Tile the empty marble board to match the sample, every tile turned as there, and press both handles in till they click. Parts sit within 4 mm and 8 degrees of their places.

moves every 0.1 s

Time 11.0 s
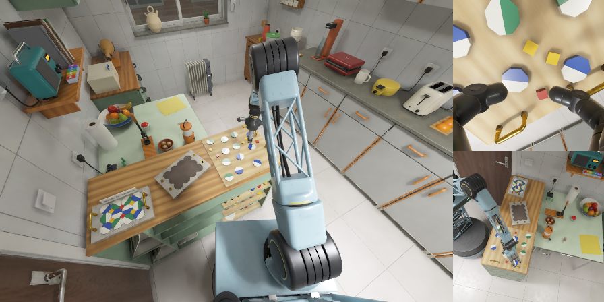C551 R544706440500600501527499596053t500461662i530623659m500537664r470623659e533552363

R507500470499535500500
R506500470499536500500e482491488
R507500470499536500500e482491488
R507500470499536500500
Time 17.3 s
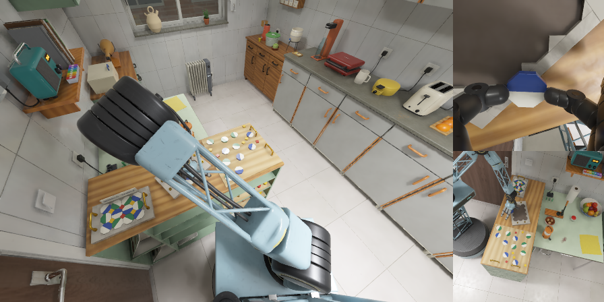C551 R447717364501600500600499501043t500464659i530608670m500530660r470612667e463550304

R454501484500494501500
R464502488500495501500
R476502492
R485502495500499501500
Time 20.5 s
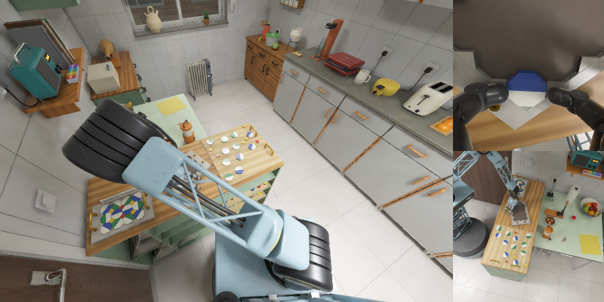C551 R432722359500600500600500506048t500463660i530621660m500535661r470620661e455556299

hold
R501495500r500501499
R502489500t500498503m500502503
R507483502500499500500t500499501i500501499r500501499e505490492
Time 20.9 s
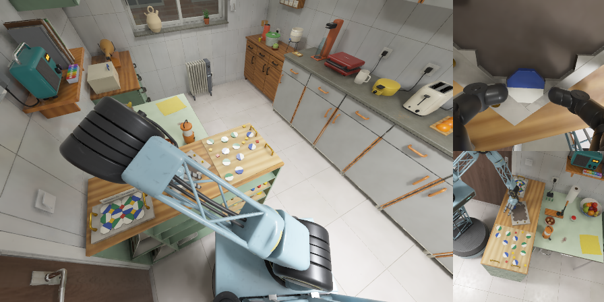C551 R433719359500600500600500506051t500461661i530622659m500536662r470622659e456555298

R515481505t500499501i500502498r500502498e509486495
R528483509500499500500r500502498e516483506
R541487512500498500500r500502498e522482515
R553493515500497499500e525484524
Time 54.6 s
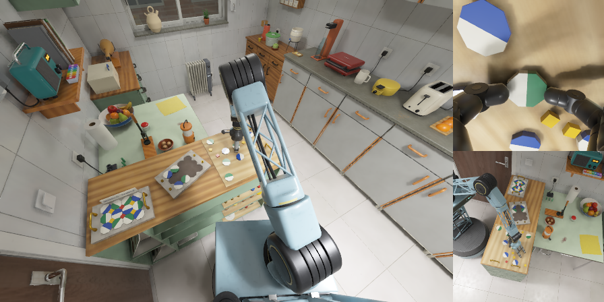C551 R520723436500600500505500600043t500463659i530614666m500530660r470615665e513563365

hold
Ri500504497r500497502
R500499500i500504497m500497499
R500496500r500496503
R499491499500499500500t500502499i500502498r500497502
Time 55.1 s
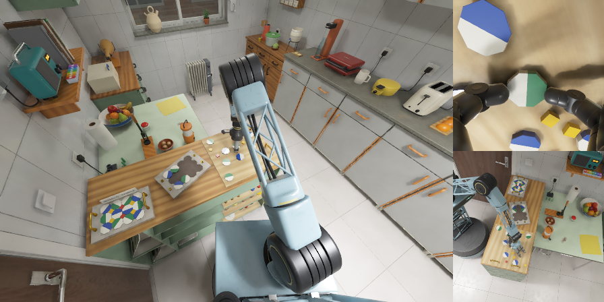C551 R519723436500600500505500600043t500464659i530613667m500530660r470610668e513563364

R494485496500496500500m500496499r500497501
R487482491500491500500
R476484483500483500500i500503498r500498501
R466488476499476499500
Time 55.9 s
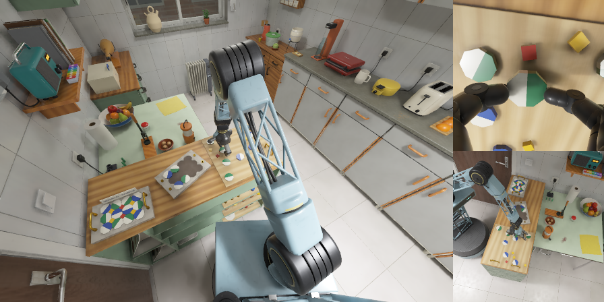C551 R494715418500600501443500582043t500463659i530613667m500530660r470606670e507551353

R448500464499464500500
R449499465500464500500
R449499465500464500500
R449500464499464500500
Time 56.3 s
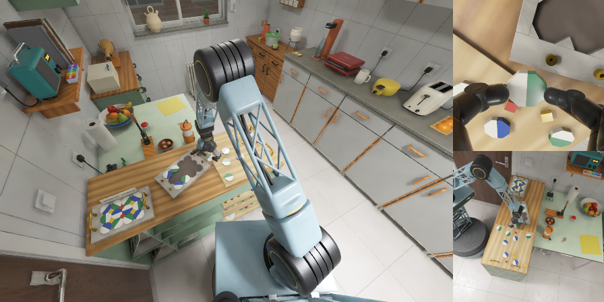C551 R474714405500600500411500546043t500463659i530613667m500530660r470606670e500548346

R449500464499464500500
R450500465500463500500
R449500465500463501500
R449500465500464501500
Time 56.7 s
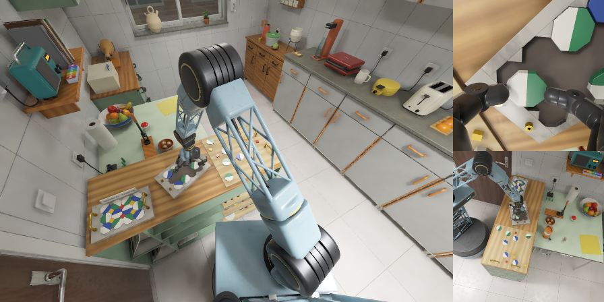C551 R449715387500600500401500484043t500463659i530613667m500530660r470606670e493548342

R449500465500464500500
R451501465500465500500e479507490
R458505471500471501500
R467507477500477501500
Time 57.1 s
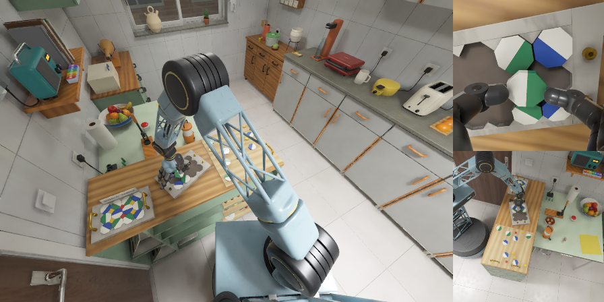C551 R429716373500600500422500437043t500463659i530613667m500530660r470606670e485551338

R479507485500484501500
R487506490500490501500
R494503496
hold
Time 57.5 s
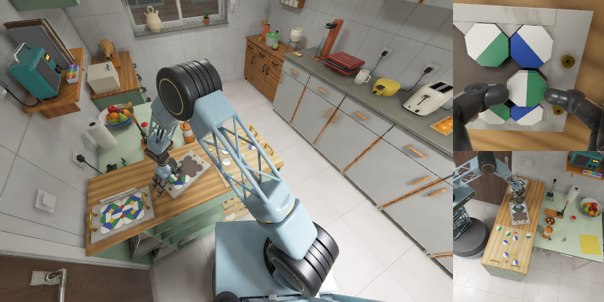C551 R422718368500600500434500425043t500463659i530613667m500530660r470606670e481554337

R500499500500500500500
hold
hold
R501501500
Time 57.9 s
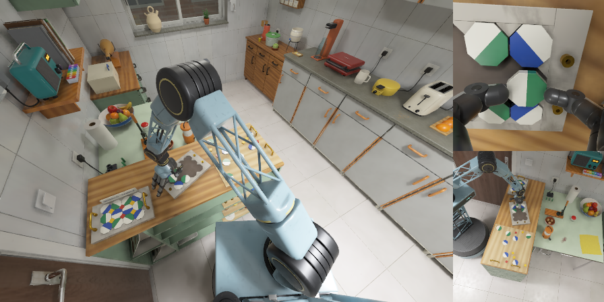C551 R421718368500600500434500425043t500463659i530613667m500530660r470606670e481554337

R501502500i500501499m500496498
R500502500r500501499
R500502500i500502498m500497498r500502499
R500504500t500502499
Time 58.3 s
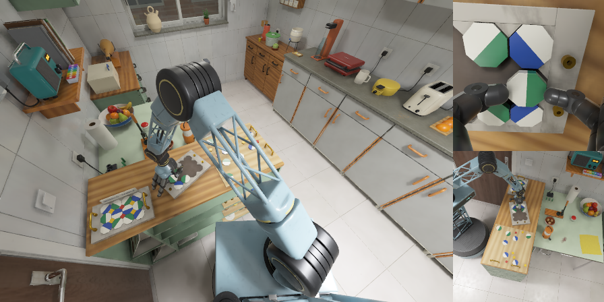C551 R422719368500600500434500425043t500463659i530611668m500529660r470607670e481555338

R500505500r500502499
R500505500i500505496m500497499r500501499
R500504499
R499503499
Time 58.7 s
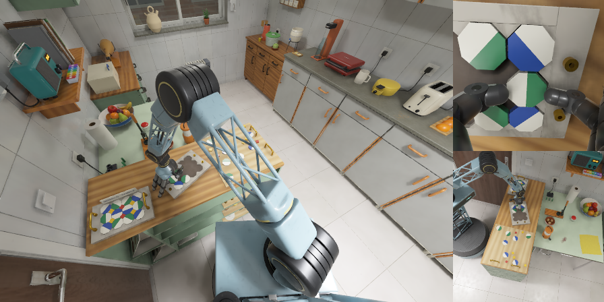C551 R421722368500600500434500425043t500463659i530610669m500530659r470609669e480557338

R499501499t500501499i500505497m500498499
Ri500502499m500499500
Rt500500501i500499500m500501500
Rt500500501
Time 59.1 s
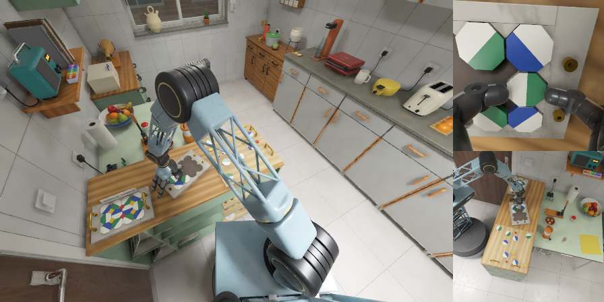C551 R421722368500600500434500425043t500463659i530611668m500530660r470609668e480557338

Rt500499502i500497502m500502500
Rt500498502i500506496m500505501r500506496
Rt500498502i500507495r500507495
Ri500507495r500507495
Rt500500499i500507494r500508495
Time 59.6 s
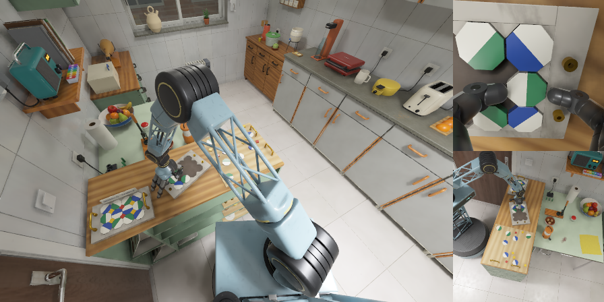C551 R421722368500600500434500425049t500461661i530615665m500534660r470614665e480557338

Rt500501498m500501501r500506496
Rr500504497
Rt500501499
hold
hold
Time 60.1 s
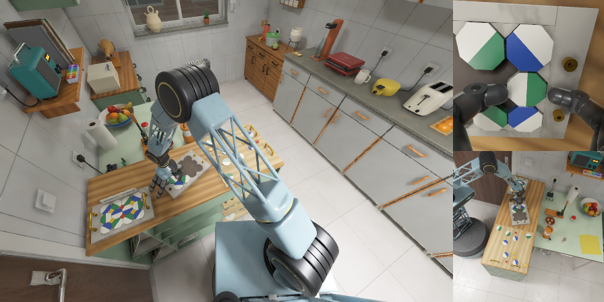C551 R421722368500600500434500425049t500462659i530617664m500535661r470621660e480557338

R500495500
R501489500t500499502m500503503
R506483503500501500500i500505496r500502499
R514481507500503500500r500503498
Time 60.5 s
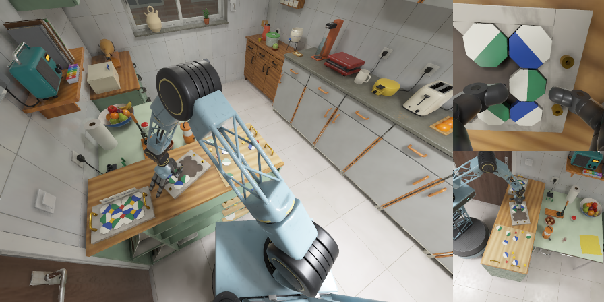C551 R422718368500600500434500425052t500462660i530617663m500537663r470621660e482554337

R526483513500506500500t500499501i500508493m500500501
R536487519500509500500i500505495r500502498
R545493524499512500500
R551498527499513499500i500503497
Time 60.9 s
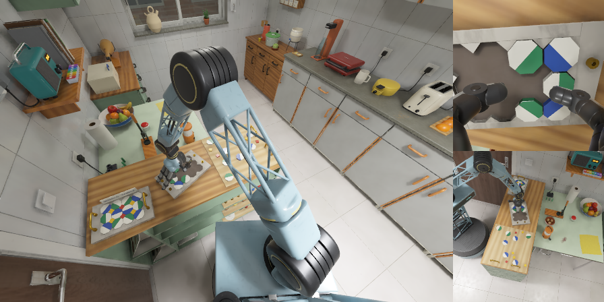C551 R436712376499600500424500435053t500461662i530621660m500537664r470622659e492547340

R555500529500513499500r500503497
R554499529500514500500
R554499528500514500500r500504496e527495511
R554500529500514500500i500504496e525496510
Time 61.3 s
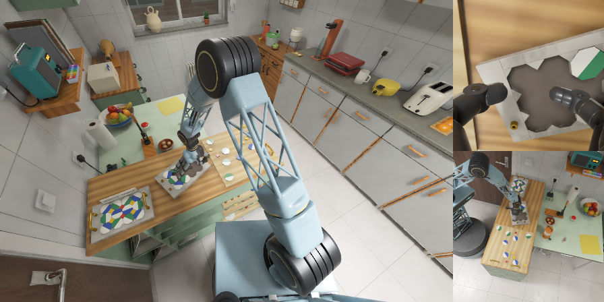C551 R460712388500600500413500452053t500461662i530622659m500537664r470622659e504544345

R554500528500513500500i500504496
R554500529500513500500r500504496
R555500529500514499500i500503497r500503497
R554500528500514499500
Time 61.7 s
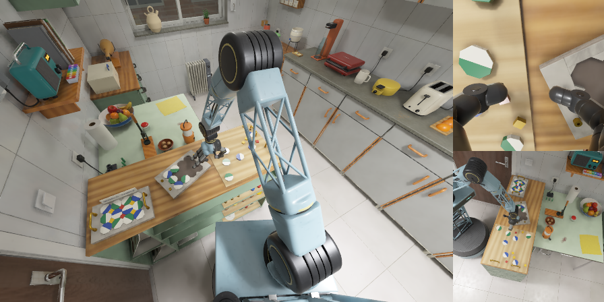C551 R480712399499600500405499468053t500461661i530622660m500537664r470622659e517544351

R554500528500513500500
R554500528500513500500
R554500529500514500500i500503497
R554500528500514499500
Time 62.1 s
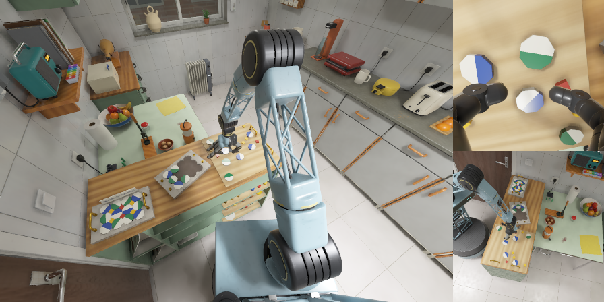C551 R506712413499600500400499491053t500461661i530621660m500537664r470621660e530545356

R555500528500513499500
R554501528500513500500i500503497e525507510
R553507528500514500500r500503497
R551512527501513500500
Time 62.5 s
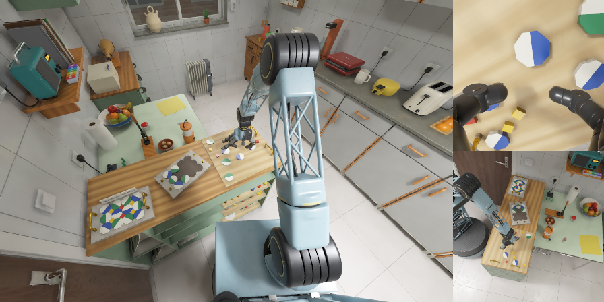C551 R530713426500600499401500512053t500461661i530619662m500537664r470621660e542548361

R544515523501511500500i500503497
R535514518500509500500r500503497
R524511512500506499500i500503497
R514507507501503499500i500507494
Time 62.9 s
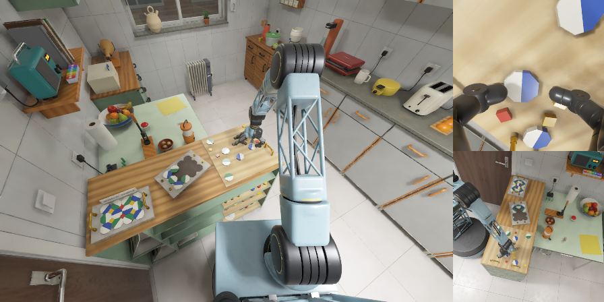C551 R546719434500600499403500525053t500461661i530618663m500537664r470619662e550555367

R507503503r500503497
hold
R500500500500500500500i500503497r500503497
R499500500r500506494
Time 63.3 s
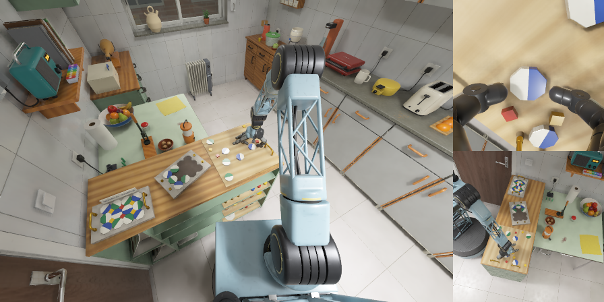C551 R547720435500600500403500526053t500461661i530624657m500537664r470618663e551556368

Rr500507494
R500503500
R500507499500501500500
R500508500
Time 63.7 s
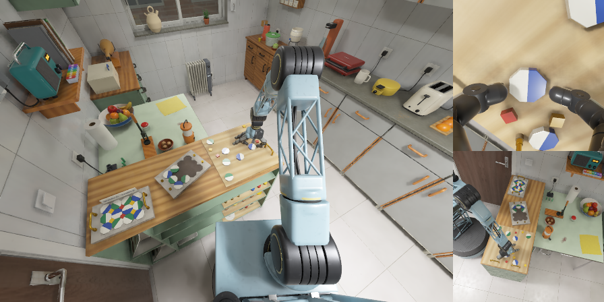C551 R547721435500600500404500527053t500461661i530624657m500537664r470624658e551557368

R500507500
R500504500
R500502500
hold
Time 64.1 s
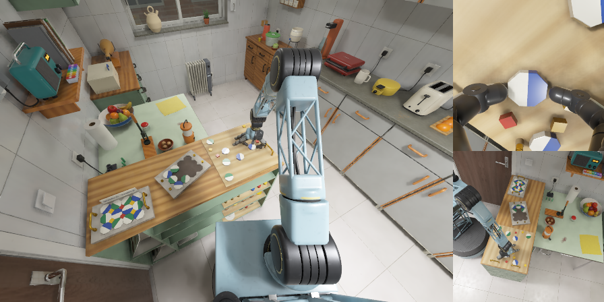C551 R547723435500600500404500527053t500461661i530624657m500537664r470624657e551559369

Rt500503496m500497496
Rt500505496m500495496
hold
Rt500503499m500496499
Rm500495500
Rm500495500
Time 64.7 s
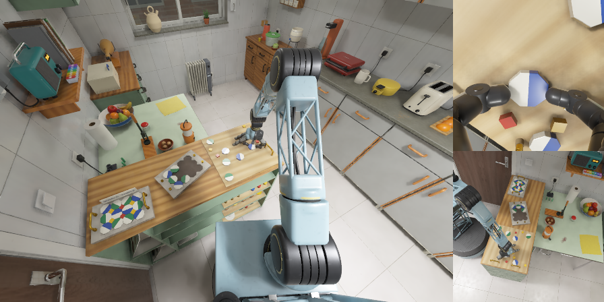C551 R547723435500600500404500527043t500465658i530624657m500531660r470624657e551559369

Rt500498502m500499499
R500501499t500500501i500495504m500497498r500497502
Ri500493506r500495504
R500500500t500501499i500493506m500497499r500494505
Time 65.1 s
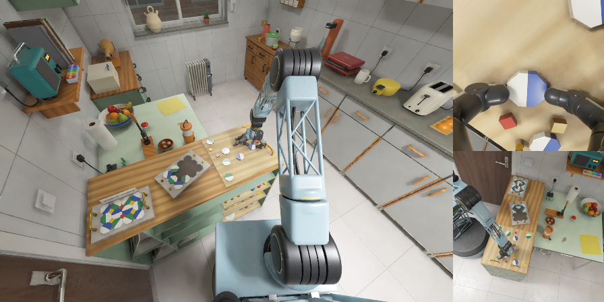C551 R547723435500600500404500527043t500464659i530620661m500530660r470618663e551559369

Ri500492506r500497502
Ri500492506
Rt500502499r500501499
R500498500i500494504m500497499
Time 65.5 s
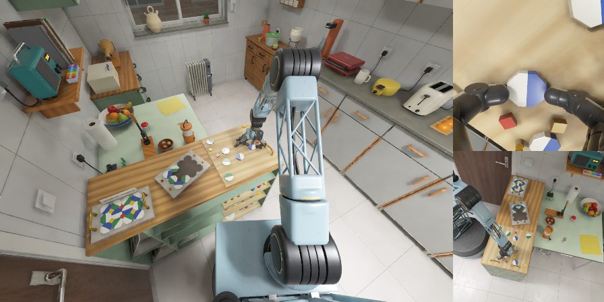C551 R547723435500600500404500527043t500464659i530612667m500530660r470612668e551559369

R500494500i500495503r500503498
R497488498
R491483495500501500500i500497502
R480482491500502500500
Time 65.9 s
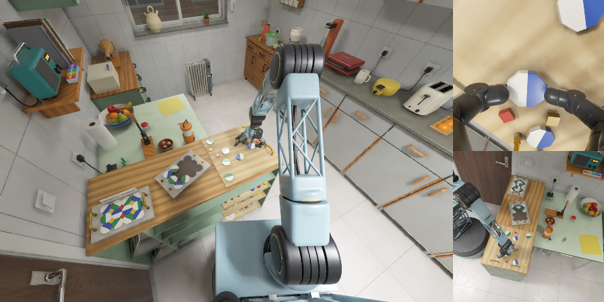C551 R544718433500600500404500528043t500464659i530607670m500530660r470614666e550555367

R468485486500503500500
R458490480500505500500
R450495476500506500500
R446499474500506500500e459492488
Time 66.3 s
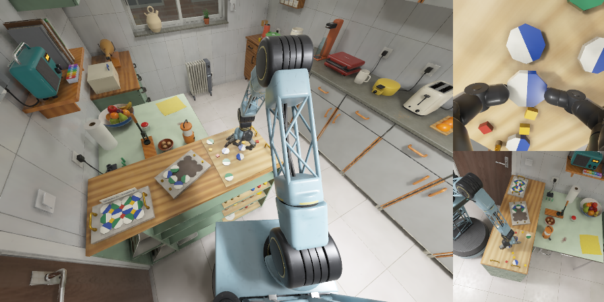C551 R525714424500600500406500535043t500464659i530606671m500530660r470614666e538549361

R445500474499505500500e458494487
R445500474499505500500
R445500474499506500500
R445499474500506500500
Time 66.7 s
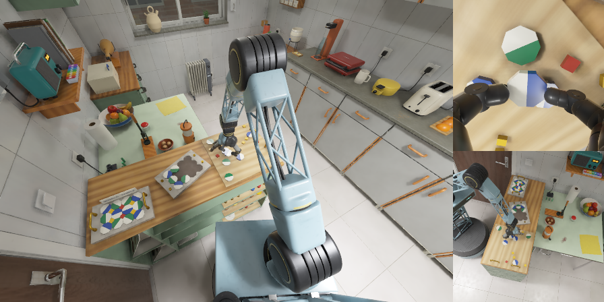C551 R502715413500600500410500544043t500464659i530606671m500530660r470614666e520547355

R445500473500506500500
R445500473500505500500
R445500474500505501500
R445499475500506501500
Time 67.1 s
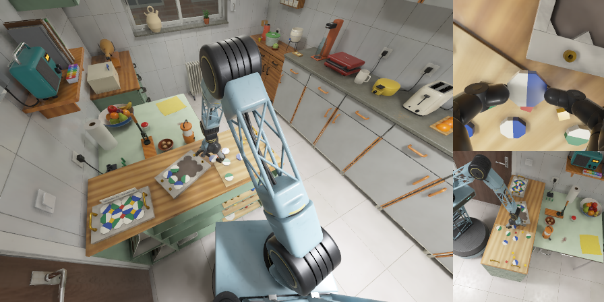C551 R478715401500600500414500551043t500464659i530606671m500530660r470614666e504546347

R446499474500506500500
R445500474500506500500
R445500474500506500500e463505476
R446500474500505501500e464506475
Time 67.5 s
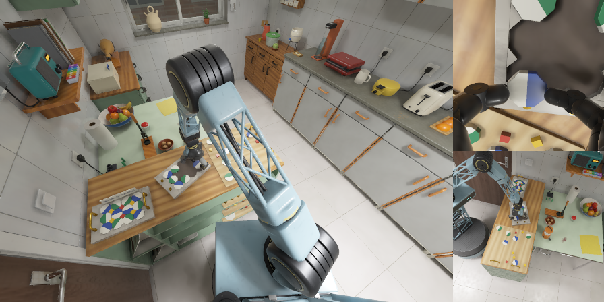C551 R454715390500600500419500559043t500464659i530606671m500530660r470614666e488548337

R446501474500505501500e466507475
R451503476500505500500e470510479
R459506480500504500500
R471507486500503501500
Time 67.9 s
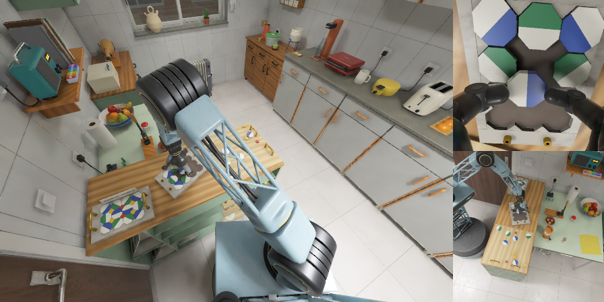C551 R436716381500600500423500564043t500464659i530606671m500530660r470614666e475552328

R482507491500502501500
R490505495
hold
hold
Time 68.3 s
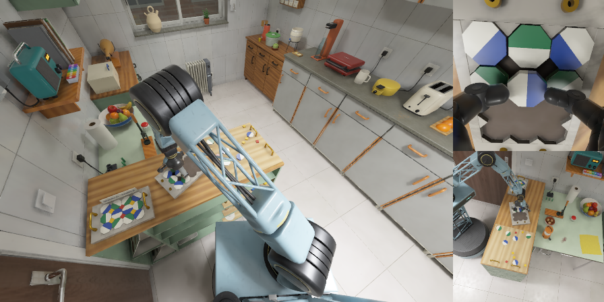C551 R430718379500600500425500566043t500464659i530606671m500530660r470614666e472554326

hold
R500500500500501500500
R500501500
R500502500
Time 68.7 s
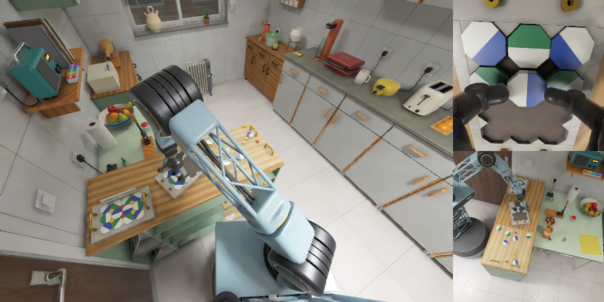C551 R430719379500600500425500566043t500464659i530606671m500530660r470614666e472554326

R501502500i500501499r500501499
R501503500i500502499
R500503500i500502498
R500503500i500502499
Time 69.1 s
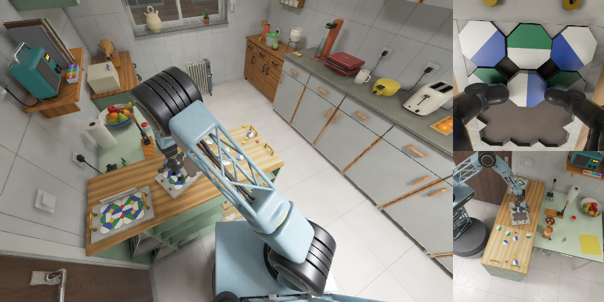C551 R430720379500600500425500566043t500464659i530608669m500530660r470612667e471555327

R500503500t500501499m500498499
Rt500501500m500499500r500502499
Rt500500501i500499501m500501500r500501499
R500499499
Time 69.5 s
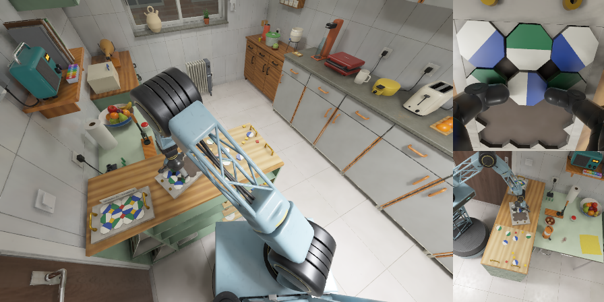C551 R430721379500600500425500566043t500464659i530609669m500530660r470612667e471556327

Rt500499501i500499500m500502500r500501499
Ri500508494m500504501r500507495
Ri500512491m500504501r500509493
Ri500513490r500509493
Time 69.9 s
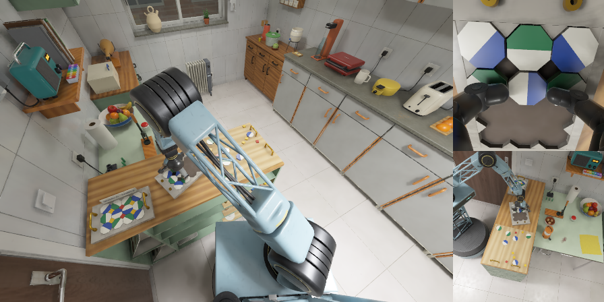C551 R430721378500600500425500566047t500463659i530614665m500533660r470618663e471556327

Ri500510493m500502501r500506494
Ri500506495r500504496
hold
Rt500500499r500503497
Ri500501499r500503497
R500499500
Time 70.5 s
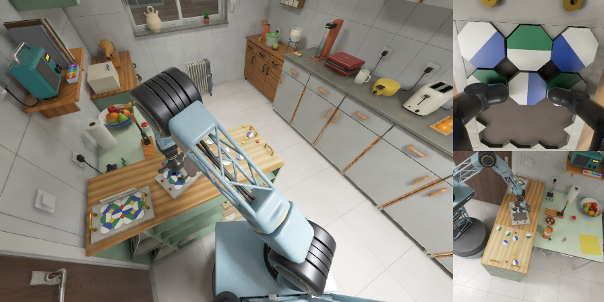C551 R430721378500600500425500566049t500463659i530624657m500535661r470620661e471556327

R500495500r500503497
R502489501t500498503m500502503r500503497
R507484502500504500500r500506494
R515482505500510500500
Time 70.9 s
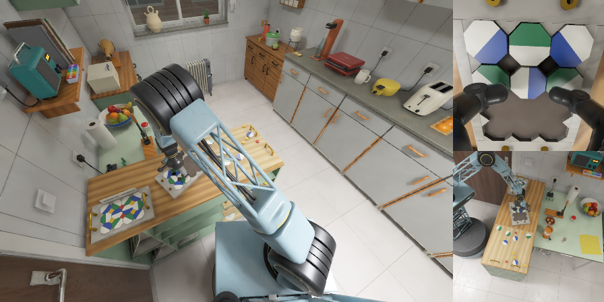C551 R431717379500600500427500568052t500462661i530624657m500537663r470617663e473553326

R526484509500518500500t500499501
R538490513499526500500
R548495517499533500500
R554499519500537500500
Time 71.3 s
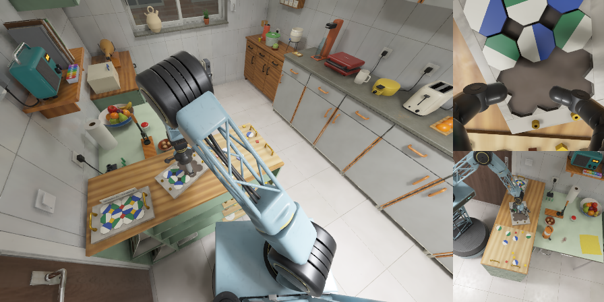C551 R446712384500600500457500590053t500461662i530624657m500537664r470619662e478547326

R556500520500538500500e510496507
R557500520499539500500e510498509
R557500520499539499500e511499511
R557500521500539499500e512500512
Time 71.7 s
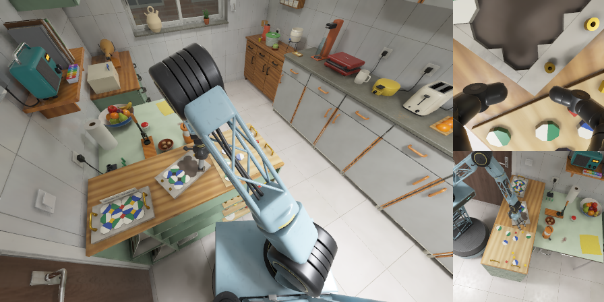C551 R471712393500600500515501599053t500461662i530624657m500537664r470619662e484546331

R556499520500538500500e512501513
R557500520500538500500
R557500520500538499500
R556502520500538499500
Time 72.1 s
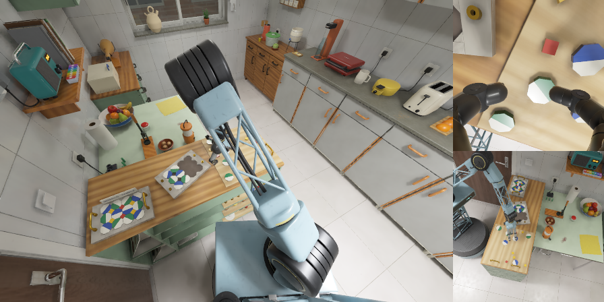C551 R496712402500600500567501574053t500461662i530624657m500537664r470619662e489547337

R556507519500538500500
R555513519500537500500
R547515517500532499500
R536514513500525499500
